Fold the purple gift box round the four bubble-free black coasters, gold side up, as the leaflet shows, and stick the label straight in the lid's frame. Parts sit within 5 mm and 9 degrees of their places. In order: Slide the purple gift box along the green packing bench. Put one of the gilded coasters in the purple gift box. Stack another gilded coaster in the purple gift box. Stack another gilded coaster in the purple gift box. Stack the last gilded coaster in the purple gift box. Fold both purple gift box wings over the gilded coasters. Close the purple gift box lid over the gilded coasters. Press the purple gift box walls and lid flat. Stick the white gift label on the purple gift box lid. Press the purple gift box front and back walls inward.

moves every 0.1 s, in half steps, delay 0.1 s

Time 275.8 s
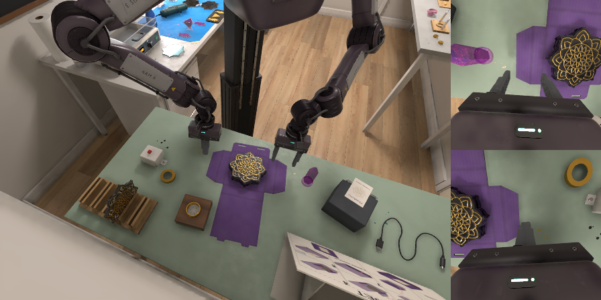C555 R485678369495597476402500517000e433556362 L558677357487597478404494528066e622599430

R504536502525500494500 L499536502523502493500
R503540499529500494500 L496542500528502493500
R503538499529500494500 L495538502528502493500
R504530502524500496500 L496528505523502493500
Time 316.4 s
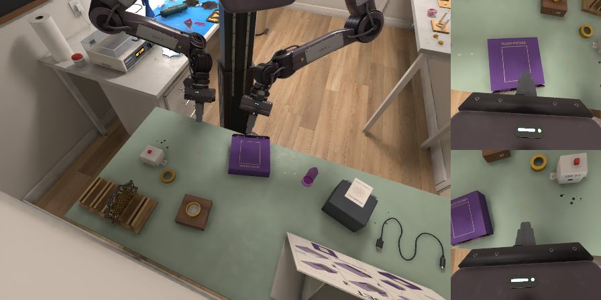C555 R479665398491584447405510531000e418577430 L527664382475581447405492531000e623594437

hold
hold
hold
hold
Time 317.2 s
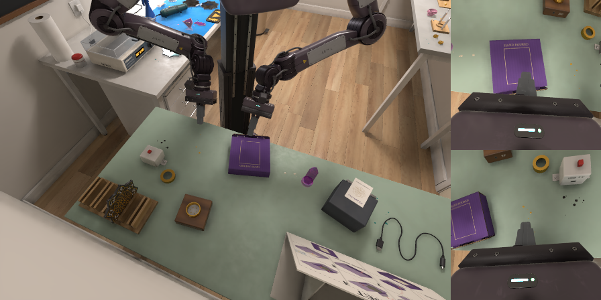C555 R480665396491585447405509531000e418577429 L528664380475582448405491531000e623594437

L553494488498488517500
L579494478499484524500
L595494473500480529500
L603494470500478531500
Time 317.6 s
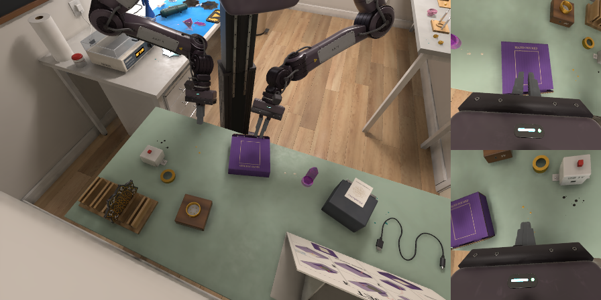C555 R480665396491584447405509531000e418577429 L538664377471578445405481523016e631590442

L602492469500478531500
L600492468499480530500
L600494468499480530500
L600496464499478530500
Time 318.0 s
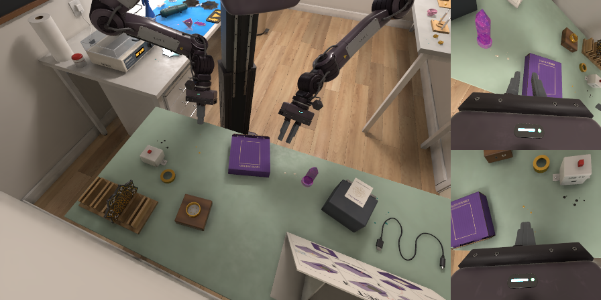C555 R480665396491584447405509531000e418577429 L561662370463570439409458508024e644579451

L597498460499478530500
L594502457505482531500
L593504454509484531500
L591506450511486532500
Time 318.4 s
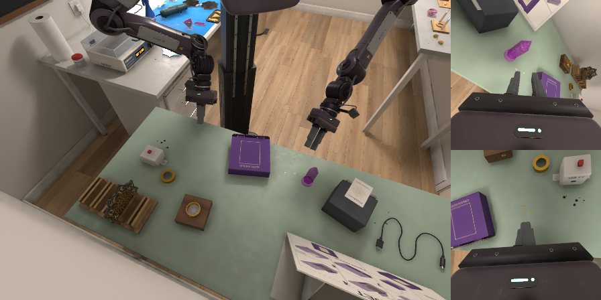C555 R480665396491584447405509531000e418577429 L583662361457561434422438494024e649573455

L588508447513488533500
L585510443513488533500
L583510442513486533500
L577510446512488530500
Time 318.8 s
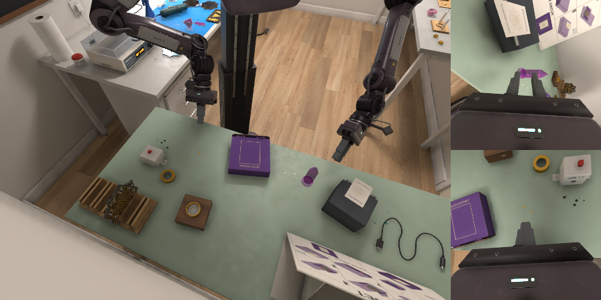C555 R480665396491584447405509531000e418577429 L603664349449555434442421480024e648573450

L573508451511490528500
L563506457509490522500
L550506466507492517500
L533504478506494512500
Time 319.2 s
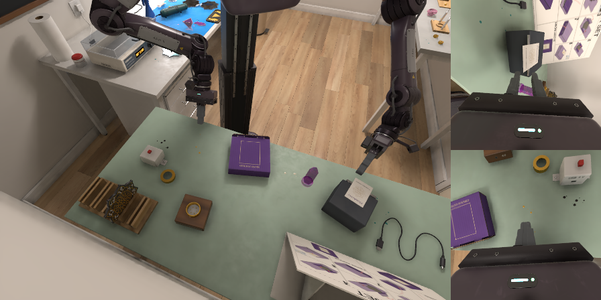C555 R480665396491584447405509531000e418577429 L619666338443549434462413468024e643577439

L520502485503496508500
L510500494
hold
hold
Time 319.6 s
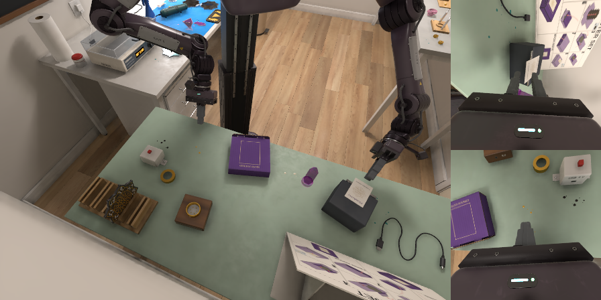C555 R480665396491584447405509531000e418577429 L625667334441546434469411465024e639579432

hold
hold
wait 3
L496498503
hold
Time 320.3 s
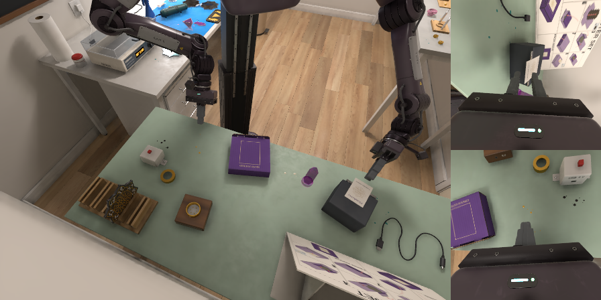C555 R480665396491584447405509531000e418577429 L625667334442547433469411465024e639579433

hold
hold
R512500488500488500500
R527502475497474501500
R534502467497468501500
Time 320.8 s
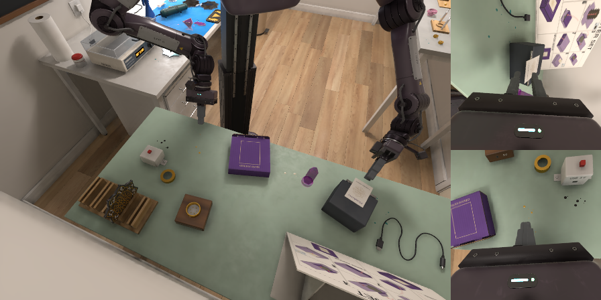C555 R481665395493584447404509527000e418577428 L624667334442546433469411465024e639579433

R537502465497464501500 L499498502
R539500465497464501500
R538502467497464501500
R541502466497462501500
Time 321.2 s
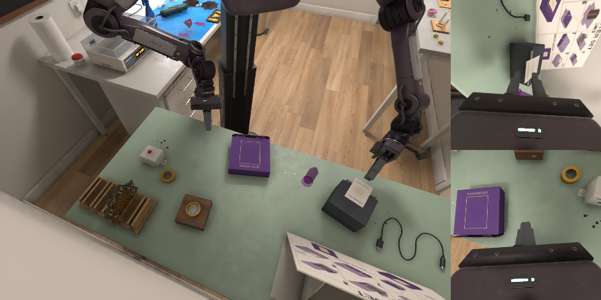C555 R490665387506583445400508502000e417575422 L625667334442547433469411465024e639579433

R539500465497462501500
R539500465498464499500
R539502465498464499500
R538502467497464501500
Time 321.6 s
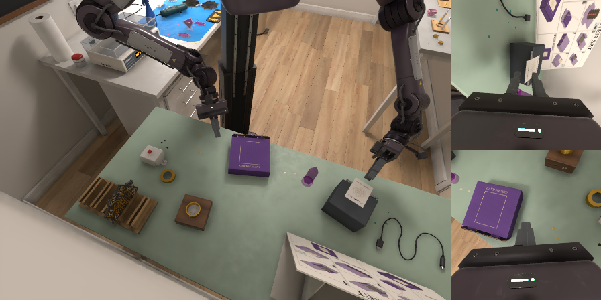C555 R499666379520582447404507473000e416573416 L625667334442547433469411465024e639579433

R538500467497464501500
R540500468497462501500
R540502468497462501500
R537502469498464499500
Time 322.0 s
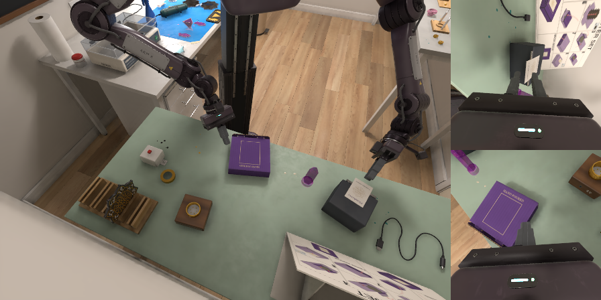C555 R508667371534581453415505447000e416572410 L625667334442547433469411465024e639579433

R537500469498464499500
R537500469497464501500
R538502467497464501500
R538502467497462501500
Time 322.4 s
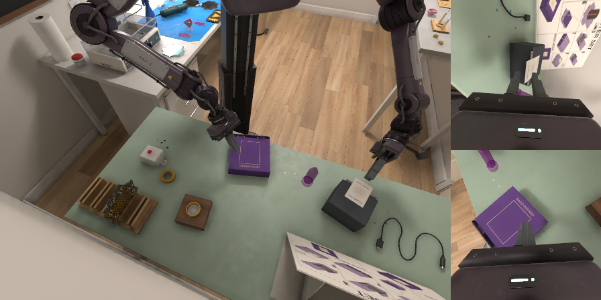C555 R516667364545581462433503426000e418573404 L625667334442547433469411465024e639579433

R537502469497462501500
R534502472497464501500
R532504475499468502500
R524508483499476502500
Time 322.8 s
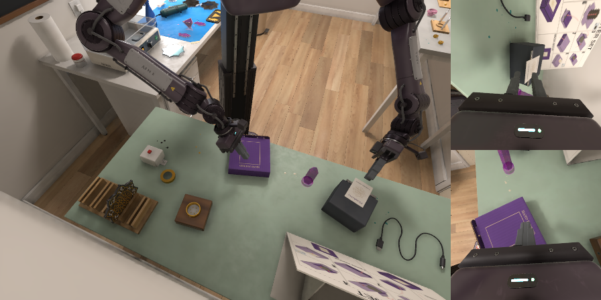C555 R525668357554581475456501410000e424575397 L625667334442547433469411465024e640579433

R515514487498484499500
R507526495500492500500
R503532499500498500500
R500530500
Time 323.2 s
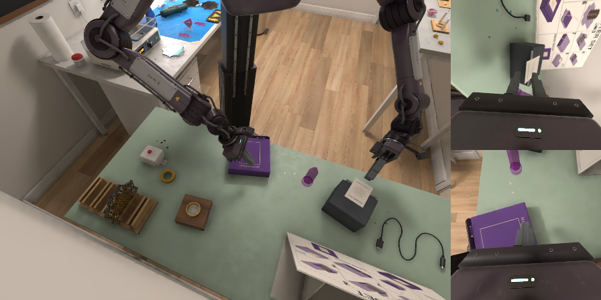C555 R529672353556581482469500405000e429578393 L625667334442547433469411465024e640579433

R497524501
R499512502
R499504502
hold
